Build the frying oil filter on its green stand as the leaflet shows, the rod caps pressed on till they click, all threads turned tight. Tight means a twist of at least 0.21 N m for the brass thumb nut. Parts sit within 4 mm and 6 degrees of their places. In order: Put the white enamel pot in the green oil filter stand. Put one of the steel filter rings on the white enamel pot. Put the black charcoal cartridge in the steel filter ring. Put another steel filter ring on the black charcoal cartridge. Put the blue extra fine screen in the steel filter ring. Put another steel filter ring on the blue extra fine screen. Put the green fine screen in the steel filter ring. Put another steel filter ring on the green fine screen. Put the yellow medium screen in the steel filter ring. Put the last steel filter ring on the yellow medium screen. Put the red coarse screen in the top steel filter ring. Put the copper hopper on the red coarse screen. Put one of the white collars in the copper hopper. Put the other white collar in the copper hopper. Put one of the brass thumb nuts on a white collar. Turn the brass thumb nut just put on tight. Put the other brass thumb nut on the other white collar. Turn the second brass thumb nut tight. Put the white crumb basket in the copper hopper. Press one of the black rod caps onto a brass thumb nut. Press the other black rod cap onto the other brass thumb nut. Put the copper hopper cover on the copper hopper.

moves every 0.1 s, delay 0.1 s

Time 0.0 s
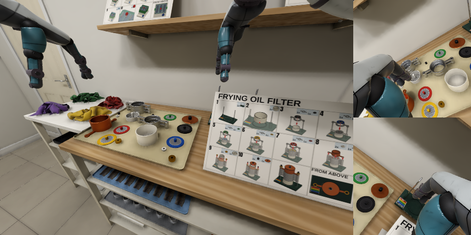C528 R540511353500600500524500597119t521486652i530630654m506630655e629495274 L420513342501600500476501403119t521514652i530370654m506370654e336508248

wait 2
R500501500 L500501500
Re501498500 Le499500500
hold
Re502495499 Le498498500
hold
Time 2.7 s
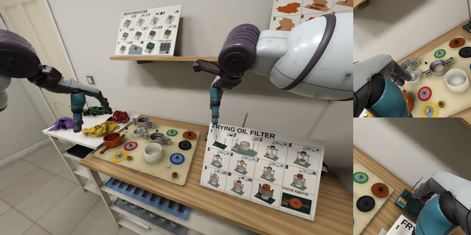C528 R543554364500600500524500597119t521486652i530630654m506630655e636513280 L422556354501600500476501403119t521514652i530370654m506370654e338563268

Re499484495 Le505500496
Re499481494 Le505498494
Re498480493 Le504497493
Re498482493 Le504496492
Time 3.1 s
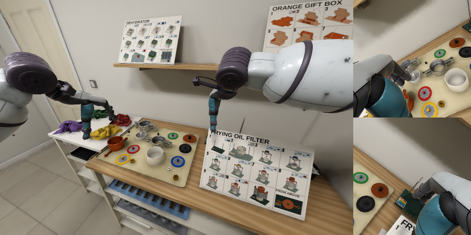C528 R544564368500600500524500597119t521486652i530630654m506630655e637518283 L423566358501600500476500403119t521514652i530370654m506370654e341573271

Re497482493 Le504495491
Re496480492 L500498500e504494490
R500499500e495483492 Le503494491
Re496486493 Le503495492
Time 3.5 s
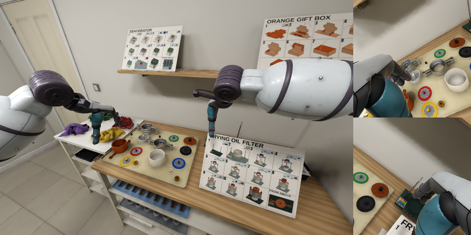C528 R546575375500600500524500597119t521486652i530630654m506630655e637521286 L425577364501600500476500403119t521514652i530370654m506370654e344582274

R500500499e497489494 L500500499e502496493
Re497490494 Le502496494
R500498500e497491494 L500498500e501496495
Re497492495 L500498500e501496496
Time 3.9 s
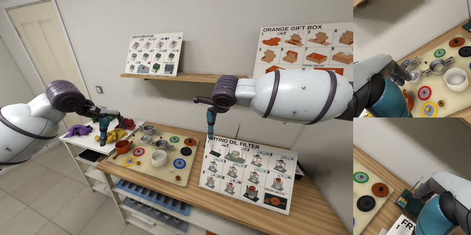C528 R547583381500600500524500597119t521486652i530630654m506630655e636523290 L426585371501600500476500403119t521514652i530370654m506370654e347588277

R500498499 Le501497497
L500498500
hold
hold
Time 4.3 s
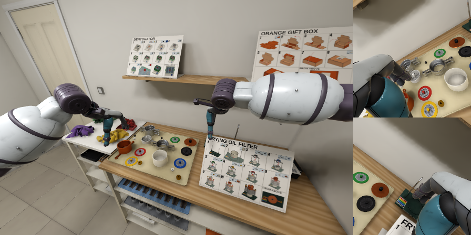C528 R548585384500600500524500597119t521486652i530630654m506630655e636524291 L427587373501600500476500403119t521514652i530370654m506370654e348589279

hold
R500497500
hold
R500499500
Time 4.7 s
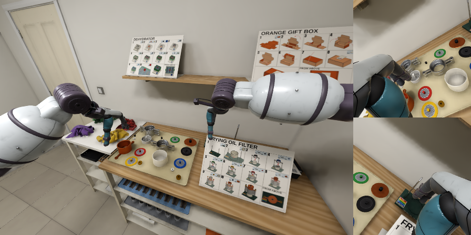C528 R548585384500600500524500597119t521486652i530630654m506630655e637524291 L427587373500600500476500403119t521514652i530370654m506370654e348589279

L498500499
L492506495500499500500
L484513490500498500500e500518480
L475520484500496500500e504535471
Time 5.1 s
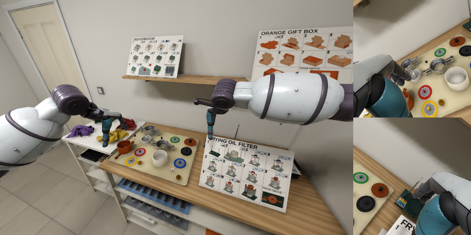C528 R548586384500600500524500597119t521486652i530630654m506630655e636524291 L424589371500600500477500403119t521514652i530370654m506370654e347592275

L469525480500495500500e507542464
L465531478500495500500
L464530478500495501500
L463530478500494501500
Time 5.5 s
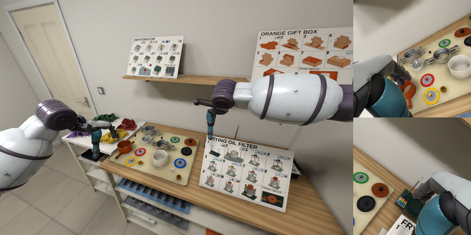C528 R548585384500600500524500597119t521486652i530630654m506630655e637524292 L411601364502600501484501401119t521514652i530370654m506370654e351610259

L464530477499494502500
L465530478499495501500
L467527480499496501500
L473522484500496501500
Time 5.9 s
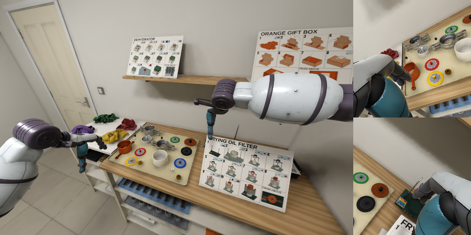C528 R548585384500600500524500597119t521486652i530630654m506630655e637524292 L399612356501600501491501400119t521514652i530370654m506370654e355620246

L481516489500497501500
L491508494
L497503498
hold
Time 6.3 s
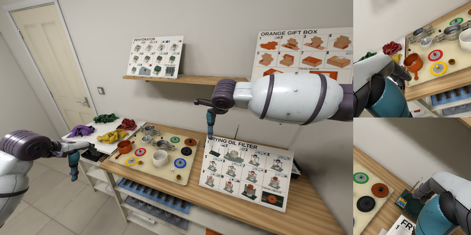C528 R548585384500600500524500597119t521486652i530630654m506630655e637524292 L392617352501600501494501400119t521514652i530370654m506370654e359625235

hold
hold
B500501500
B501504500
B503508499
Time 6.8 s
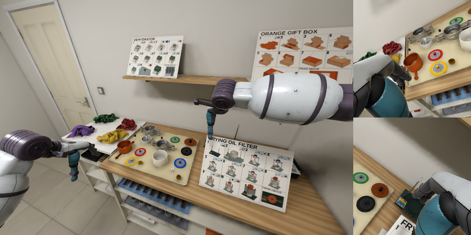C528 R548585384500600500524500597119t521486652i530630654m506630655e636524292 L392617352500600500494500400119t521514652i530370654m506370654e358625236

B505512498
B507516498
B508521498
B510524497
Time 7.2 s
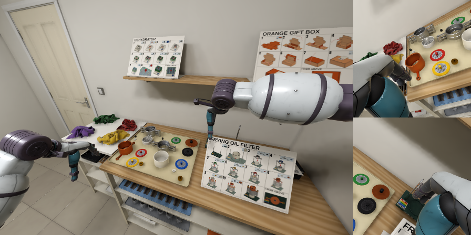C528 R548585384500600500524500597119t521486652i530630654m506630655e636524292 L392617352500600501494501400119t521514652i530370654m506370654e358625236

B511528496
B512530496
B512533496
B514535496
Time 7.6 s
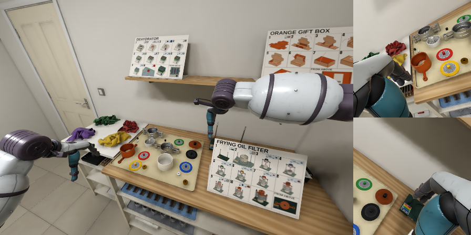C528 R548585384500600500524500597119t521486652i530630654m506630655e635524293 L392617352500600501494501400119t521514652i530370654m506370654e357625237

B515538495
B516540495
B516541495
B516541495
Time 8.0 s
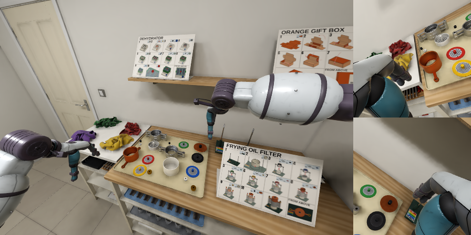C528 R548585384500600500524500597119t521486652i530630654m506630655e635524293 L392617352500600500494500400119t521514652i530370654m506370654e356625237

B516541495
B516541494
B516541495
B516540495
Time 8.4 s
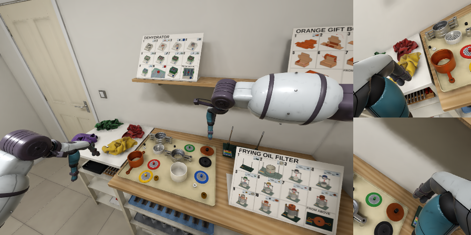C528 R548585384500600500524500597119t521486652i530630654m506630655e637524292 L392617352500600500494500400119t521514652i530370654m506370654e358625235

B515539495
B514537495
B513535496
B513532496
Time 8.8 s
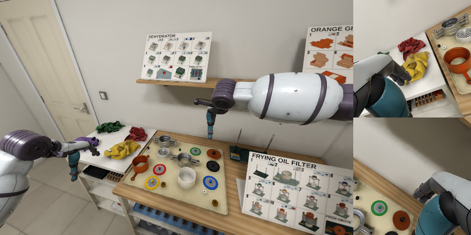C528 R548585384500600500524500597119t521486652i530630654m506630655e637524291 L392617352500600500494500400119t521514652i530370654m506370654e359625235

B512529496
B510525497
B508522497
B507519498
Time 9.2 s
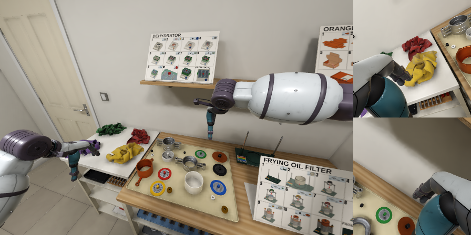C528 R548585384500600500524500597119t521486652i530630654m506630655e637524291 L392617352500600500494500400119t521514652i530370654m506370654e359625235

B506515498
B504511499
B503506499
hold
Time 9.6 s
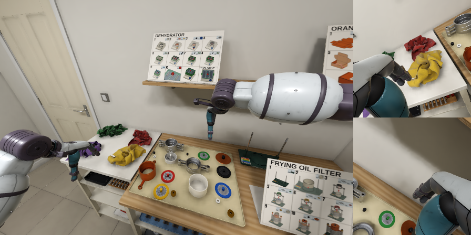C528 R548585384500600500524500597119t521486652i530630654m506630655e637524292 L392617352500600500494500400119t521514652i530370654m506370654e359625235

hold
hold
hold
hold
